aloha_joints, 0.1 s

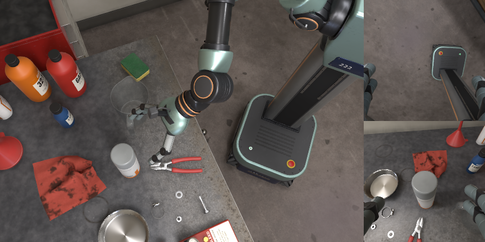R joints -16 135 112 -105 51 6, 550 -519 273, 48 -50 -72, -72 -69 0, 109, tips 0 -64 145, 12 63 147, -12 62 147. L joints 18 141 130 -38 76 -66, 314 326 336, 0 0 -100, 0 -100 0, 126, tips 0 75 145, 12 -74 147, -12 -74 147. Torso joints 706. Camera 741 -375 1011, -34 -9 -94, -37 93 4
[0.319, 2.463, 2.267, -0.660, 1.335, -1.144, 1.00, 0.000, 0.075, 0.145, 0.012, -0.074, 0.147, -0.012, -0.074, 0.147, -0.275, 2.359, 1.950, -1.832, 0.896, 0.099, 0.87, 0.000, -0.064, 0.145, 0.012, 0.063, 0.147, -0.012, 0.062, 0.147, 0.706]

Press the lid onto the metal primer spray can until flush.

done
